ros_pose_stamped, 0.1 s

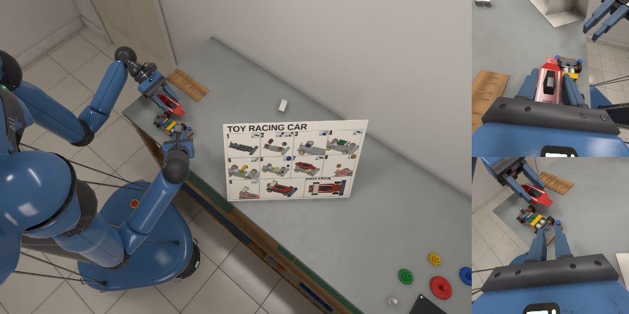R 399 -24 99, 41 71 -58, 87 -50 0, 20. L 449 132 77, 20 -80 -56, -97 -24 0, 46. Base. Camera 254 -555 1002, 25 35 -90, 79 -61 -2
right_pose: {position: {x: 0.3988, y: -0.0242, z: 0.0990}, orientation: {x: -0.769, y: -0.444, z: -0.400, w: 0.229}}
right_gripper: {position: 0.0205}
left_pose: {position: {x: 0.4494, y: 0.1316, z: 0.0768}, orientation: {x: 0.696, y: -0.545, z: 0.370, w: 0.287}}
left_gripper: {position: 0.0463}
base: {forward: 0.0000, left: 0.0000, turn_left: 0.000}

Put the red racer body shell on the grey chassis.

right_pose: {position: {x: 0.3987, y: -0.0243, z: 0.0991}, orientation: {x: -0.769, y: -0.444, z: -0.400, w: 0.229}}
left_pose: {position: {x: 0.4277, y: 0.1107, z: 0.0744}, orientation: {x: 0.694, y: -0.553, z: 0.373, w: 0.271}}
left_gripper: {position: 0.0366}
base: {forward: 0.0000, left: 0.0001, turn_left: 0.000}
